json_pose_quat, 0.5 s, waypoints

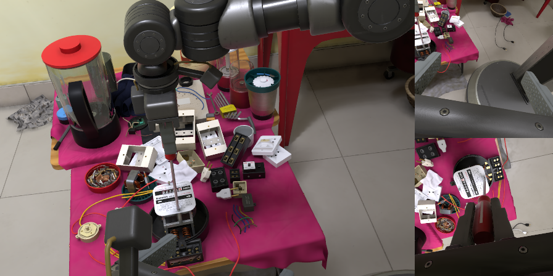R 430 -306 283, 0 0 -100, -2 100 0, 20. L 369 45 428, -45 -74 -49, -87 50 5, 110. Camera 371 296 808, -1 -75 -66, -99 8 -9
{"right": {"position": [0.430, -0.306, 0.283], "rotation": [0.001, -0.012, 1.000, 0.001], "gripper": 0.020}, "left": {"position": [0.369, 0.045, 0.428], "rotation": [0.446, 0.444, -0.741, 0.233], "gripper": 0.110}}

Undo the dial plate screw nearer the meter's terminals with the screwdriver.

{"right": {"position": [0.435, -0.312, 0.283], "rotation": [0.000, -0.557, 0.830, 0.000], "gripper": 0.000}}
